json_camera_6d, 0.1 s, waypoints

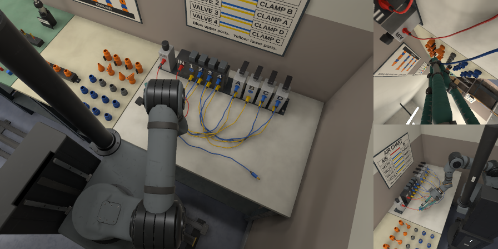R -164 -155 1023, -42 -53 74, 26 71 66, 15. Base. Camera 979, -5 -41 -91
{"arm": {"position": [-0.164, -0.155, 1.023], "rotation": [0.870, -0.465, 0.164, 0.256, 0.710, 0.656], "gripper": 0.015}, "base": [0.000, 0.000, 0.000]}

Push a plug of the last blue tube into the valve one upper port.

{"arm": {"position": [-0.137, -0.178, 1.024], "rotation": [0.936, -0.336, 0.104, 0.194, 0.738, 0.646], "gripper": 0.000}, "base": [0.000, 0.000, 0.000]}
